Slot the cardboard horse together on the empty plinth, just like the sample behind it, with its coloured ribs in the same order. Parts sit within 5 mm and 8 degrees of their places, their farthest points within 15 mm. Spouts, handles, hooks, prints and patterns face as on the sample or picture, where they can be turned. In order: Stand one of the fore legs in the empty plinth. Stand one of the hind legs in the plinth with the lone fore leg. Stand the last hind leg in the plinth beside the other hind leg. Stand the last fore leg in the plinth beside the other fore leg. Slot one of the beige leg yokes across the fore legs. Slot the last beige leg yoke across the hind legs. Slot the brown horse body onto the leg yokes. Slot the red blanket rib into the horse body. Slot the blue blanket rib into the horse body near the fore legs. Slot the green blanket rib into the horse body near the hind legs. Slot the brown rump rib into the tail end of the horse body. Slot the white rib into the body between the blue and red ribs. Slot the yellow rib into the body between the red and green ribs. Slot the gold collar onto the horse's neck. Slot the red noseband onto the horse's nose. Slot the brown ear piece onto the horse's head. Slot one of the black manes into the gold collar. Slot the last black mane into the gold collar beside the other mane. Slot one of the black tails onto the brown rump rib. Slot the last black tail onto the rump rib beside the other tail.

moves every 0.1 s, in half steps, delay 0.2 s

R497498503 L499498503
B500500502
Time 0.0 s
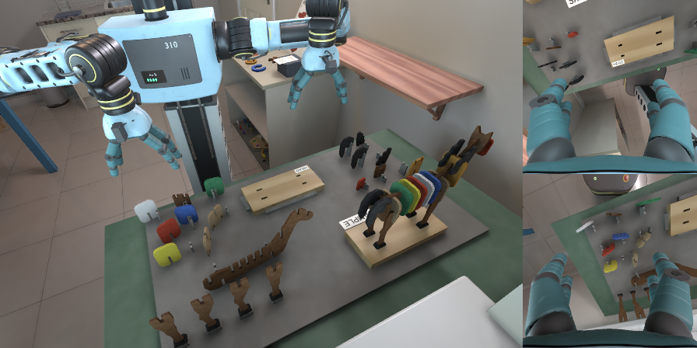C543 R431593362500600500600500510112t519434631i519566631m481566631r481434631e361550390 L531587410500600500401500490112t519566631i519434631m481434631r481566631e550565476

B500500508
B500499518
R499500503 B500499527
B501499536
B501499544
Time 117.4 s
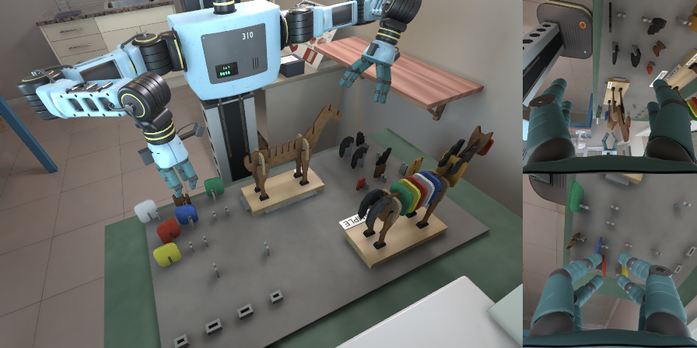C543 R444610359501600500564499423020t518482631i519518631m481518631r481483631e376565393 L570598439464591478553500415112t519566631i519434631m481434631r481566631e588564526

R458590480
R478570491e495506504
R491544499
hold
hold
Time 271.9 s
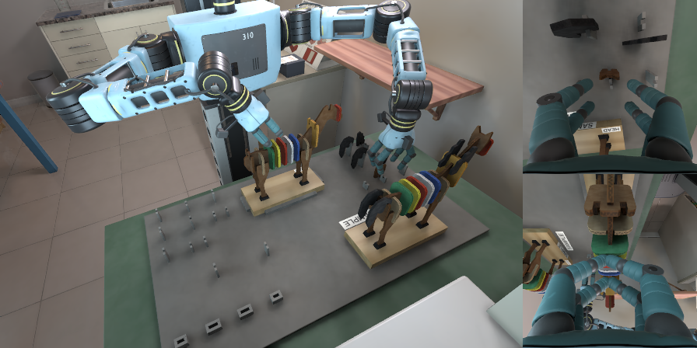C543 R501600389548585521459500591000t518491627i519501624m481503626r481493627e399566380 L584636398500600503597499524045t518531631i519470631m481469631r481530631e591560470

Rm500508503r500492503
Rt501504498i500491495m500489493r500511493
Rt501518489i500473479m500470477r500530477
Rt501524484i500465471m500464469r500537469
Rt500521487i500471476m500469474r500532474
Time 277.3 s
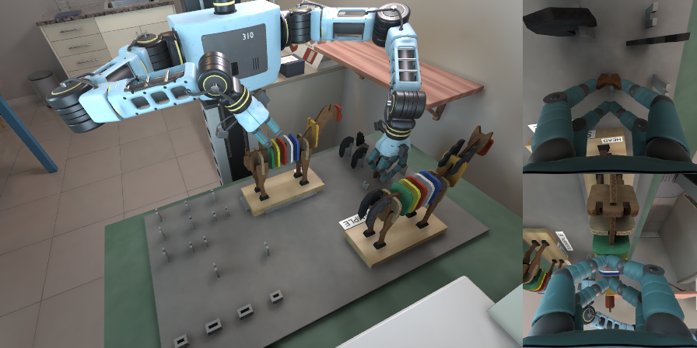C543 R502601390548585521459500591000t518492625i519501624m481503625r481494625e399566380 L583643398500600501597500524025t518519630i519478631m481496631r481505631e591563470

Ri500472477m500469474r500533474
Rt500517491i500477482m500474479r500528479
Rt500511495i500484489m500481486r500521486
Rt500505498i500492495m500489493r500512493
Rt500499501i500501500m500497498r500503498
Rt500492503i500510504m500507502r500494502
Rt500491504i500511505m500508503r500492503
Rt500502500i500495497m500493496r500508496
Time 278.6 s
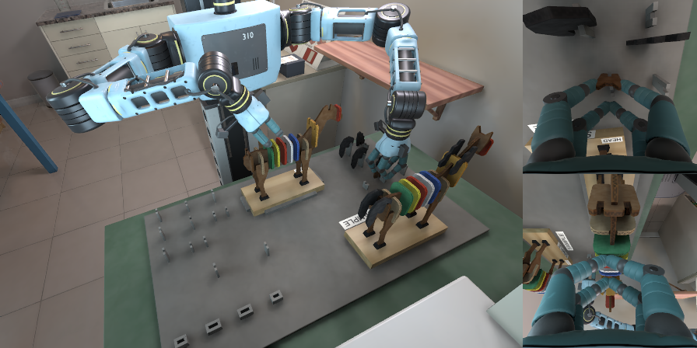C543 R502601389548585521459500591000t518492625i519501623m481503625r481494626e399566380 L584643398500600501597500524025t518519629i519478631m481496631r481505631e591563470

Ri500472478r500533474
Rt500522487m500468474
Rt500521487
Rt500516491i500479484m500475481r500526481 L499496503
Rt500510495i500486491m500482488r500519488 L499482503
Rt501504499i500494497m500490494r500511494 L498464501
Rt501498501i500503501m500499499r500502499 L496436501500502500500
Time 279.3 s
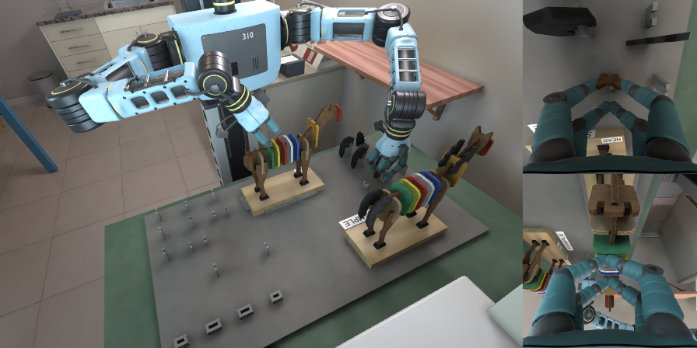C543 R502601389548585521459500591000t518492626i519501624m481503626r481494626e399566380 L584643398500600501597500524025t518519629i519478631m481496631r481505631e591563470

Rt501491504i500512505m500509503r500492503 L492412503500506500500t500471485i500547467
Rt500496502i500504502m500501500r500499500 L482394504500514500500
Rt500509495i500485490m500483488r500518488 L468384504501524502500
Rt500521486i500469474m500467472r500534472 L456388506501536502500
Rt500522486i500469474m500468473r500533473 L446396508501544502500
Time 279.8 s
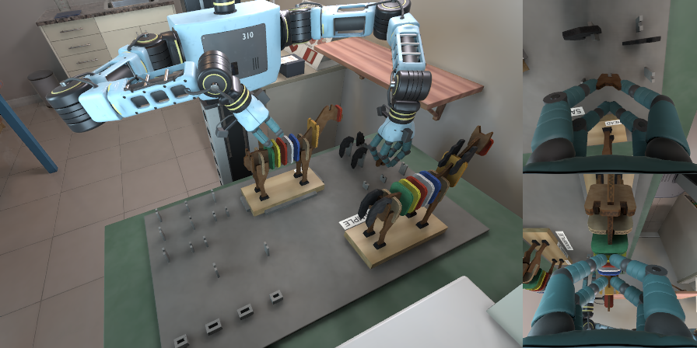C543 R501600390548585521459500591002t518489627i519507627m481507627r481490628e399566380 L582629398500600500598500520025t518519629i519478631m481496631r481505631e592559472

Ri500472478r500532475 L438404510502548499500e492464494
Rt501520488m500469475 L436408511502550499500e489460493
Rt501521488i500472478r500532475 L434412510502552499500
Rm500468475r500533475 L436412509501552502500
Rt500522488i500471477r500533474 L434414510501552502500
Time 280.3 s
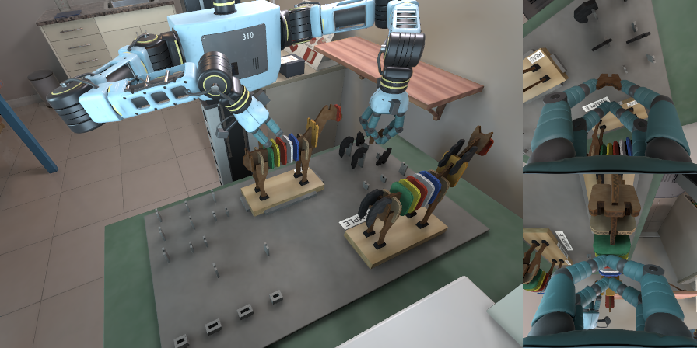C543 R502601390548585521459500591000t518492625i519501624m481503625r481494626e399566380 L572609399500600500600500490025t518519629i519478631m481496631r481505631e591552473

Rt500521488i500472477 L436414509501552502500
Rt500516491i500478483m500474480r500527480 L436414509501552502500
Rt500511495i500485490m500481487r500520487 L436414509503552501500
Rt501504498i500493495m500489493r500512493 L436414511503552501500
Rt501498501i500502500m500498498r500502498 L434414512503552501500
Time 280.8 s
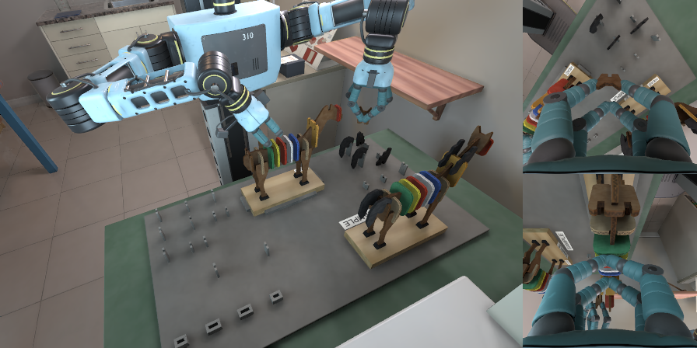C543 R502601390548585521459500591000t518492626i519501624m481503626r481494626e399566380 L559592401500600501590501457025t518519629i519478631m481496631r481505631e589545471

Rt501492504i500510505m500508503r500493503 L434414512501552502500
Rt500496502i500504502m500501500r500499500 L436414509501552502500
Rt500509495i500485490m500483488r500518488 L436414509501552502500
Rt500521486i500469473m500467472r500533472 L437420508501552502500t501471486i499547466
Rt500522486i500469474m500468473r500533473 L438440510502550499500e468468475
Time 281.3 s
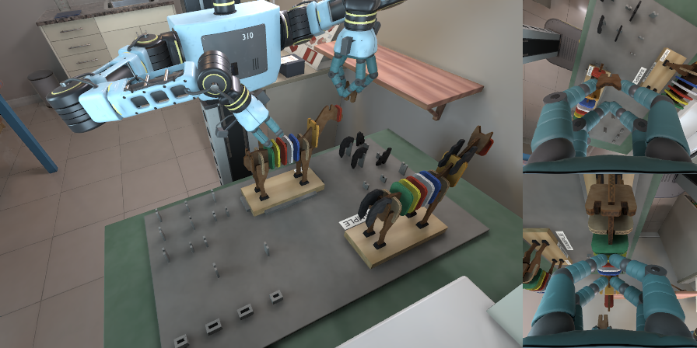C543 R501600390548585521459500591001t518489627i519507627m481507627r481490628e399566380 L547576402499600502570502428025t518519629i519478631m481496631r481505631e585539467

Ri500472477r500532475 L442466509500546500500
Rt501520488i500472478 L456510508500534500500
Rt501521488m500469475r500532475 L472546505501522502500
Rm500468475r500533475 L487564504
Rt500522488i500471478 L495560504
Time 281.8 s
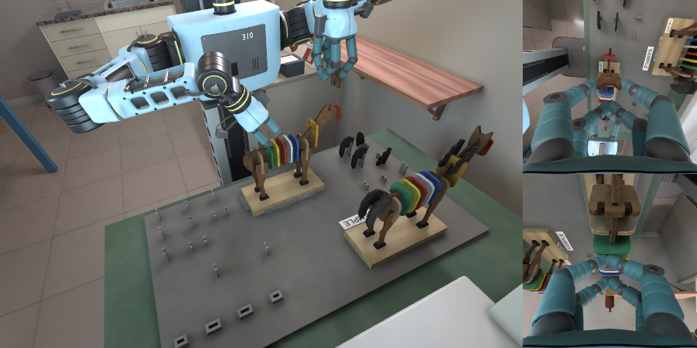C543 R501601390548585521459500591000t518492625i519501624m481503625r481494626e400566380 L536568403500600502545502411025t519519630i519478631m481496631r481505631e579534462

Rt500521488i500472477m500469474r500533474 L499540503500502500500
Rt500516491i500477483m500474480r500527480 L499520503
Rt500510495i500484489m500481487r500520487
Rt500504498i500493495m500489493r500512493
Rt501498501i500501500m500498498r500502498
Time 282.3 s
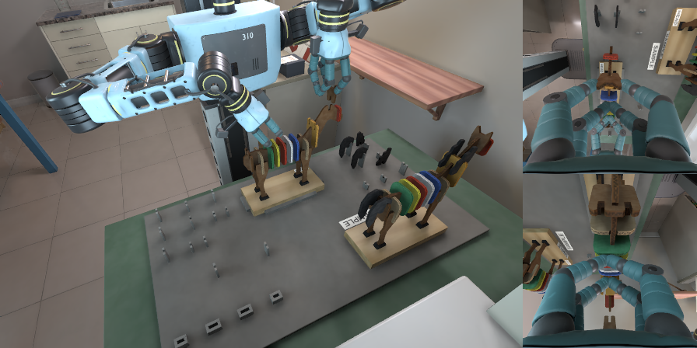C543 R501601389548585521459500591000t518492626i519502625m481503626r481494627e399566380 L535577404500600503542503409025t519519630i519478631m481496631r481505631e581538461

Rt501492504i500511505m500508503r500493503
Rt501491504i500511505m500508503r500492503
Rt500504498i500491494m500489493r500511493
Rt500518490i500473480m500471478r500530478
Rt500524484i500466471m500464469r500537469
Rt501521487i500472477m500469474r500532474
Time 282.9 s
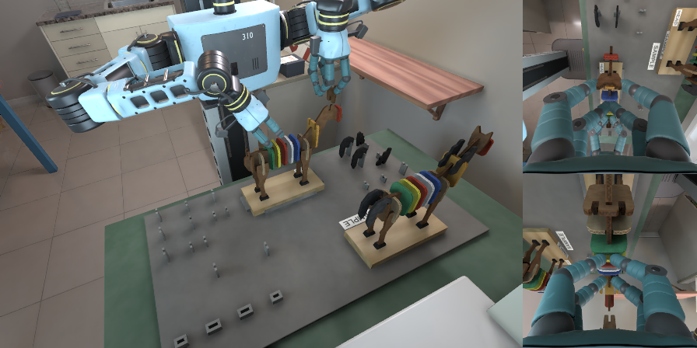C543 R501600390548585521459500591003t518488628i519507627m481508628r481489628e399566380 L535577404500600503542502409025t519519630i519478631m481496631r481505631e581538461

Rm500469475r500532475
Rt501521488i500472478m500469475r500533475
hold
Rt500522488m500468474
Rt500521487r500533473
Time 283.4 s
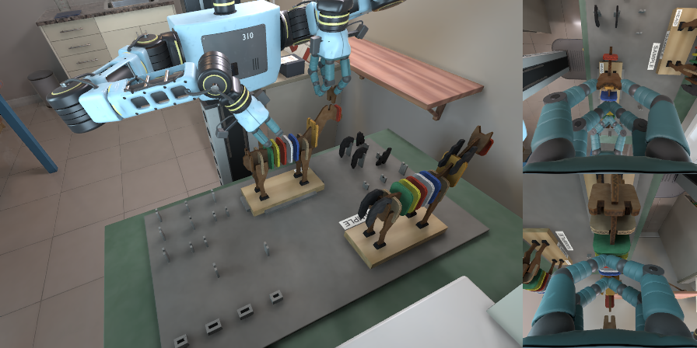C543 R502601390548585521459500591000t519492626i519501624m481503625r481494626e400566380 L535577404500600503542503409025t519519630i519478631m481496631r481505631e581538461

Rt500516491i500479484m500475481r500526481 L498500501
Rt500510495i500486491m500482488r500519488 L497504503498504501500
Rt500504499i500494497m500490494r500511494 L495508504498508501500
Rt500498501i500503501m500499499r500502499 L495512504498510501500
Rt500491504i500512505m500509503r500492503 L497514503
Rt500495502i500505502m500503500r500498500 L498514501
Rt501508496i500486491m500484490r500516490 L499514503
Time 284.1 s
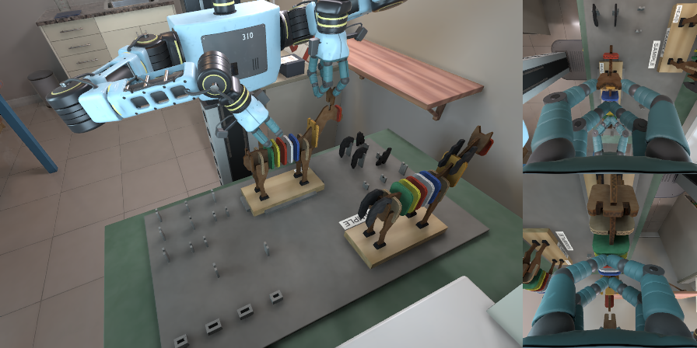C543 R501600390548585521459500591000t518491627i519504625m481505626r481492627e399566380 L534578404500600502538502408025t519519630i519478631m481496631r481505631e581538461

Rt501520487i500470476m500468474r500533474 L499514503
Rt501523485i500469473m500467472r500533472 L499516503t499472487i501546465
Rt500521487i500472477m500469474r500532474 L499514503
Rt500521488m500469475r500532475 L499514503
Ri500472478m500469475 L498514501t500470486i501545466
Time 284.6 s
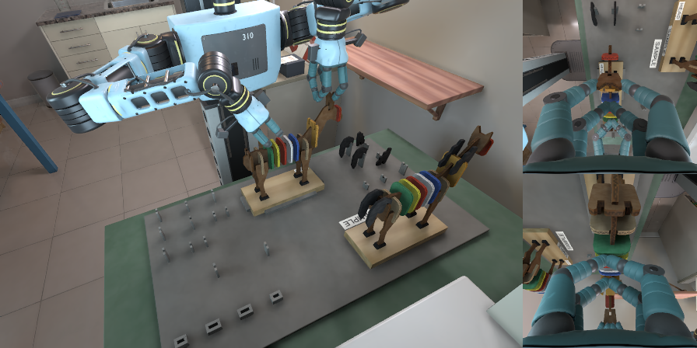C543 R502601389548585521459500591000t519492625i519501623m481503625r481494625e400566380 L534581404499600502537502407025t519520630i519479630m481496631r481505631e582539461

Rm500468475r500533475 L500516500
Rt500522487m500468474r500534474 L500516500
Rt500518491i500477483m500473480r500529480 L501516502
Rt500512494i500484489m500480486r500522486 L499518503
Rt501506498i500492495m500488492r500513492 L499520503
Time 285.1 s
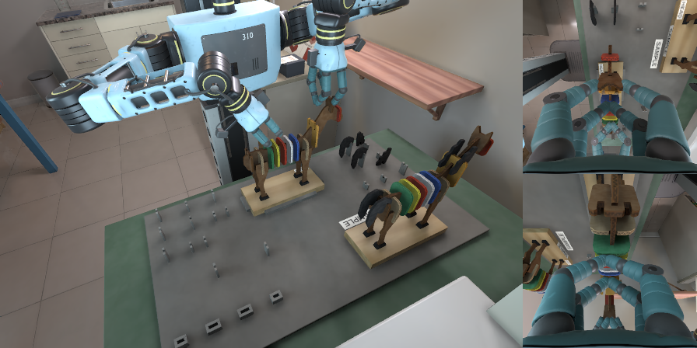C543 R501601389548585521459500591000t518492626i519501624m481503626r481494627e399566380 L534584404500600502537502407025t518521630i519480630m481496631r481505631e582540461

Rt501500501i500500501m500497498r500504498 L499516503500498500500
Rt501493503i500509504m500506502r500495502 L499514503
Rt500495502i500505502m500502500r500498500 L498514501
Rt500508496i500487491m500484490r500516490 L500516500
Rt500520487i500470475m500469474r500532474 L500516500
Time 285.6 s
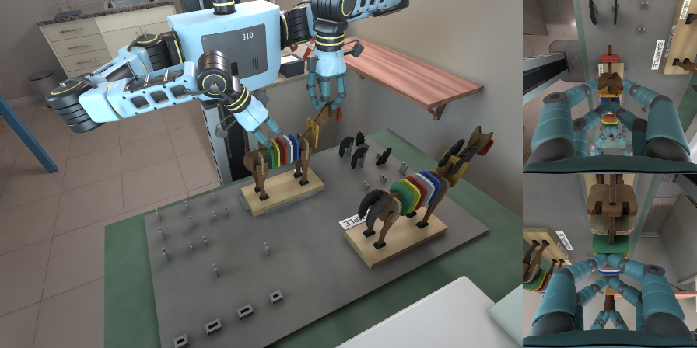C543 R501600390548585521459500591000t518490627i519506626m481506627r481491628e399566380 L534587404500600502538502408025t518521630i519480630m481496631r481505631e583542461

Rt501523485i500469473m500468472r500533472 L500516500
Rt501521487i500472477m500469474r500533474 L498510501
R500500500500500500500i500472478 L498500501t500468483i500543472
Rt500521488m500469475r500533474
Ri500471478m500468475
Rm500468474
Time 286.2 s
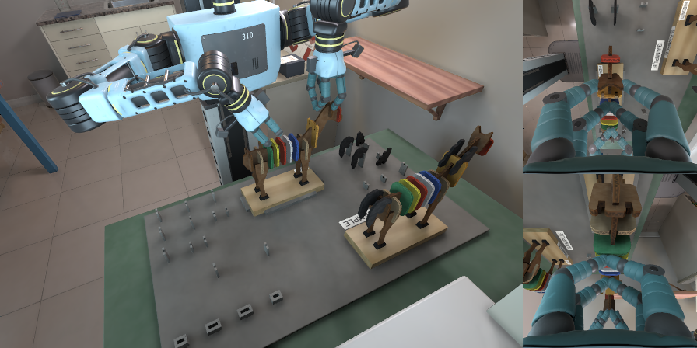C543 R502600390548585521459500591000t518492625i519501623m481503625r481494626e400566380 L534587404501600502538501408025t518521630i519480629m481496631r481505631e583542461

Ri500472477 L499502503i500545470
Rm500469473r500533473
Rt501516491i500479484m500476481r500527481
Rt500510495i500486490m500483488r500519488
Rt500504499i500495496m500491494r500511494
Rt500497501i500503501m500500499r500501499
Rt500491504i500512505m500509503r500492503
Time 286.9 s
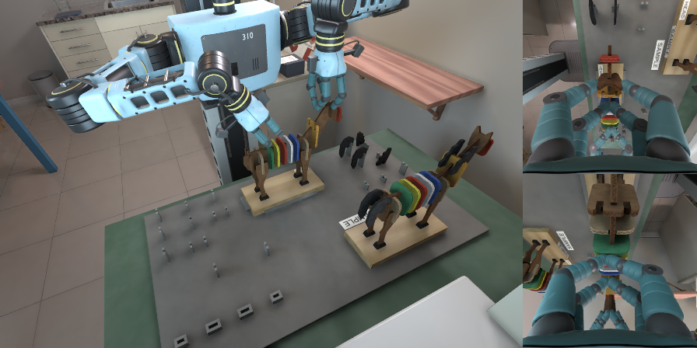C543 R502600389548585521459500591000t518492626i519501624m481503626r481493627e400566380 L534587404500600502538502408025t518520630i519479630m481496631r481505631e583542461

Rm500509503r500492503
Rt500501500i500497499m500496498r500504498
Rt501516492i500477485m500476484r500525484
Rt501527483i500464470m500463469r500538469 L500500500
Ri500470474m500468473r500533473
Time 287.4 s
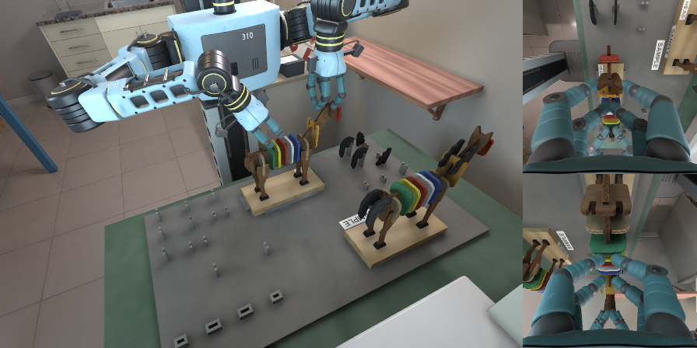C543 R501600389548585521459500591006t518487629i519509628m481510628r481487629e400566380 L534587404500600502538502408025t518520630i519479630m481496631r481505631e583542461

Rt500521487i500472477m500469475
Rt500522487m500469475r500532475 L499500503
Ri500472478r500533475
R499500503m500468475
Ri500472477m500469474r500533473 Lm500541461r500459461
Rt500521487i500473477m500470474r500532473 Lm500540461r500460461
Rt500520487m500470473 Lt501471485i500544471m500538463r500461463
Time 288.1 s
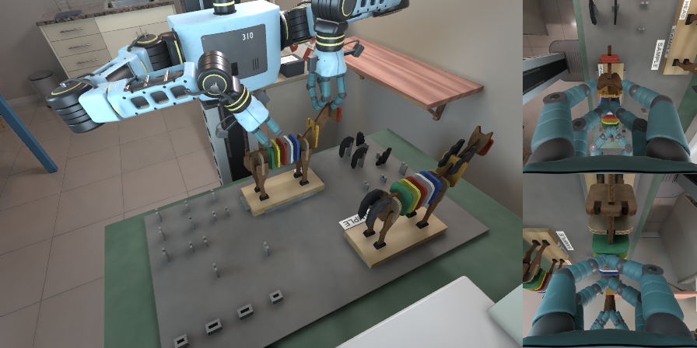C543 R501600389548585521459500591000t519492627i519501624m481503626r481493627e400566380 L534587404500600502538502408025t518520630i519479630m481496631r481505631e583542461

Rt500515491i500480484m500476481r500525481 Lt500485495i500524490m500520486r500480486
Rt500509495i500487491m500484488r500518488 L499502503t500501500i500499500m500496500r500504500
Rt500503498i500495496m500492494r500510494 Lt499502500i500498500m500494500r500507500
Rt500497501i500504501m500501499r500501499 Lt500504500i500496500m500492501r500509501
Rt500490504i500513505m500510504r500491503 L501500502t500512500i500488500m500479500r500521500
Rr500491503 Lt501515500i500485500m500476500r500524500
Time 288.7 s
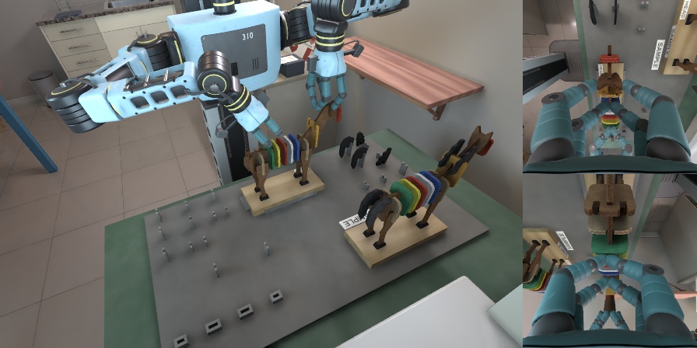C543 R501600389548585521459500591000t518491627i519502624m481504626r481493627e400566380 L534587404500600502538502408030t518523630i519476630m481492630r481509630e583542461

R499500503t500503499i500494497m500493496r500507496 Lt501510500i500491500m500480500r500519500
Rt500518490i500473481m500473480r500528481 Lt500500501i500499501m500489500r500510500
Rt500527483i500462469m500463468r500538469 Lt500495501i500505501m500496500
Rt500521486i500472476m500470474r500530474 L498498501
Rt500517489i500477481m500474478r500527478 Li500503500m500501500r500499500
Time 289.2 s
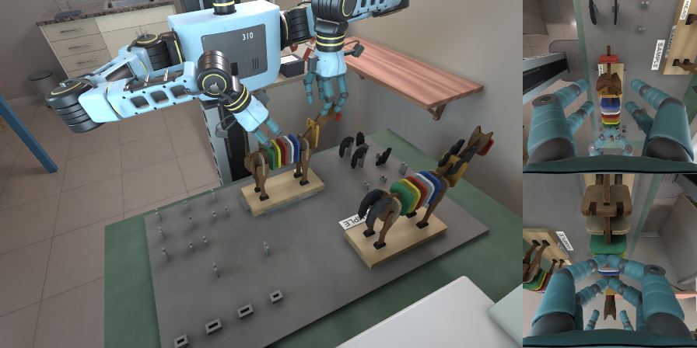C543 R501600389548585521459500591000t518492626i519502623m481504624r481494625e399566380 L535587404500600502538502408052t519534631i519466631m481468631r481532631e583542461

Rt501512494i500484489m500481486r500520486
Rt501506497i500492495m500489492r500512492
Rt500500501i500501500m500497498r500503498
Rt500493503i500509504m500506503r500494503 Lm500501500r500499500
Rt500490504i500514506m500511505r500489505
Ri500512505
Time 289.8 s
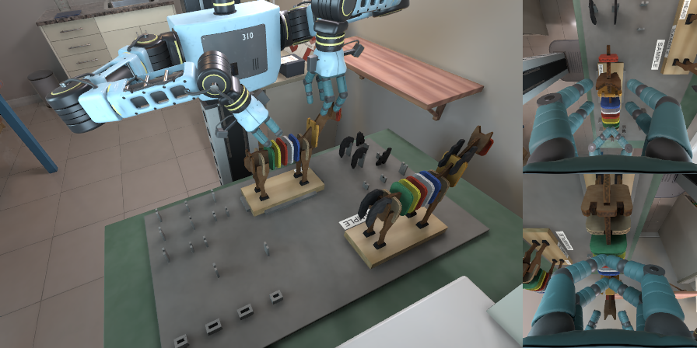C543 R501600389548585521459500591000t519491626i519502623m481504624r481493625e399566380 L534587404500600502538502408045t518530631i519470631m481468631r481531631e583542461

Rt500506497i500490495m500489494r500511494
Rt500520488i500469479m500469478r500532478 L501500502
Rt500527483i500461469m500461468r500540468
Rt500520487i500472477m500471475r500530475
Rt500514492i500480485m500477483r500524483
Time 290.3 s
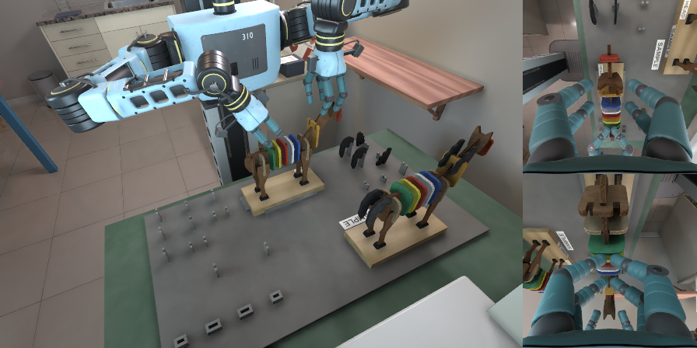C543 R501600389548585521459500591000t518492626i519503624m481504624r481493625e399566380 L534587404500600502538502408045t518530631i519470631m481469631r481531631e583542461

R499498503t500508496i500488492m500485490r500517489
Rt500502500i500496498m500493496r500508496
Rt500496502i500504502m500501501r500500501
Rt500491505i500513506m500510505r500490505
Rt500491504i500513506m500511505r500490504
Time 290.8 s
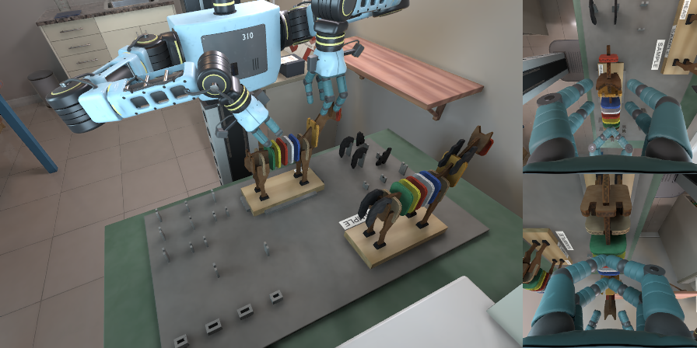C543 R501600389548585521459500591000t518491626i519502623m481504624r481493625e399566380 L534587404500600502538502408045t518530631i519470631m481469631r481531631e583542461

Rt500499501i500502501m500501500r500499500
Rt500514493i500479488m500479487r500522487
Rt500526484i500463471m500463470r500538471
Rt500524484i500466472m500466472r500534472
Rt500518489i500475480m500473479r500528478
